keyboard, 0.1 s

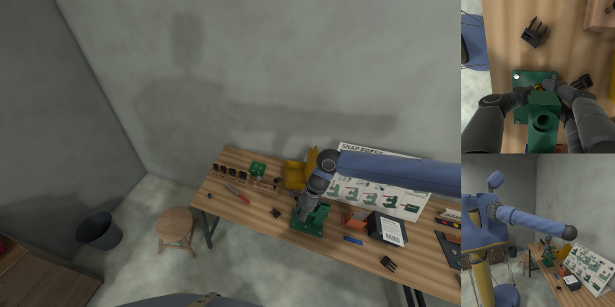R 340 820 408, 0 100 0, 37 0 93, 8, tips 0 -17 176, 15 17 178, -15 11 178. Base. Camera 882, 0 70 71, 100 1 0

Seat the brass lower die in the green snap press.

> d1 f1 w1 x8
